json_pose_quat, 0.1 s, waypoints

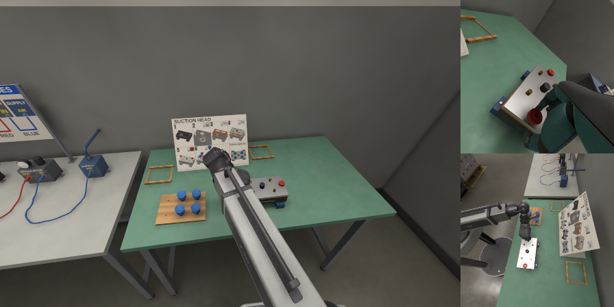R 591 64 953, 0 0 -100, 4 -100 0, 20, tips 15 21 122, 16 75 122, 7 37 86, -8 32 79, -18 32 70. Base. Camera 39 163 1612, 77 -7 -63, -9 -100 0
{"arm": {"position": [0.591, 0.064, 0.953], "rotation": [0.000, -1.000, -0.022, 0.002], "gripper": 0.020, "thumb": [0.015, 0.021, 0.122], "index": [0.016, 0.075, 0.122], "middle": [0.007, 0.037, 0.086], "ring": [-0.008, 0.032, 0.079], "little": [-0.018, 0.032, 0.070]}, "base": [0.000, 0.000, 0.000]}

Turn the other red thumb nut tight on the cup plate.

{"arm": {"position": [0.574, 0.081, 0.953], "rotation": [0.002, -1.000, -0.022, 0.004], "gripper": 0.019, "thumb": [0.016, 0.022, 0.122], "index": [0.015, 0.073, 0.122], "ring": [-0.008, 0.031, 0.078], "little": [-0.018, 0.033, 0.071]}}
